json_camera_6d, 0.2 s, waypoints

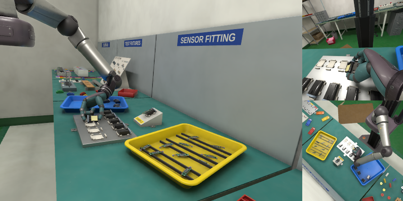R -241 70 780, 21 83 -52, -93 0 -36, 28, tips 15 19 124, 15 80 126, 6 44 74, -10 40 66, -21 39 59. Base. Camera 1096, 7 -97 -23
{"arm": {"position": [-0.241, 0.070, 0.780], "rotation": [0.300, -0.558, -0.774, -0.931, 0.004, -0.364], "gripper": 0.028, "thumb": [0.015, 0.019, 0.124], "index": [0.015, 0.080, 0.126], "middle": [0.006, 0.044, 0.074], "ring": [-0.010, 0.040, 0.066], "little": [-0.021, 0.039, 0.059]}, "base": [0.000, 0.000, 0.000]}

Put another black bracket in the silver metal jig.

{"arm": {"position": [-0.241, 0.070, 0.780], "rotation": [0.300, -0.558, -0.774, -0.931, 0.005, -0.364], "gripper": 0.025, "thumb": [0.015, 0.022, 0.124], "index": [0.015, 0.080, 0.126], "middle": [0.006, 0.044, 0.074], "ring": [-0.010, 0.040, 0.066], "little": [-0.021, 0.039, 0.059]}, "base": [0.000, 0.000, 0.000]}
